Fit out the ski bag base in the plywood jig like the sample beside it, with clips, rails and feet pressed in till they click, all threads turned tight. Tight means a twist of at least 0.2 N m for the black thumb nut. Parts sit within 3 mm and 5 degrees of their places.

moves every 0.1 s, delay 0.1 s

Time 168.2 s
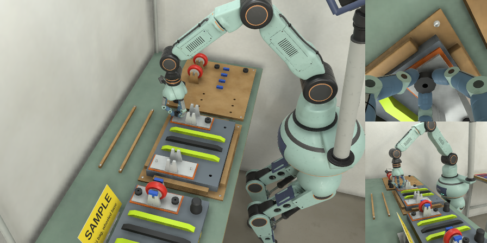C543 R493753540509600497599492513019t500482646i515508646m484508647e556639535

Rt500505498i496497498m505496497
Rt500499500i501500500m499500500
Rt500497500i503501500m497501500
Rt500496500i504502500m497502500
hold
Ri502502500m497502500
Ri502501500m498502500
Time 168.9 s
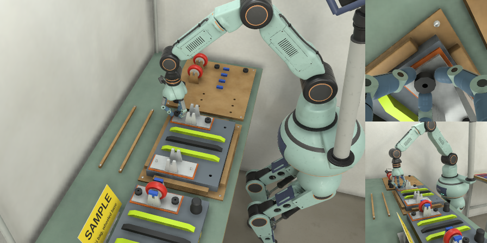C543 R493754540509600497599491513028t500477646i519510646m481510647e556639535

R500500500500498500500i501501500
R500500500498484500500t500499500
R500500500496467500500
R500500500495454500500
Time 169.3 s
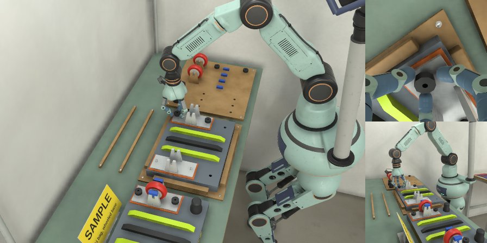C543 R493753540509599496597492522031t500477646i520511646m479512647e556639535

R499500500494447500500
R499500500493443501500
R499500500493442501500
R500500500493443501500
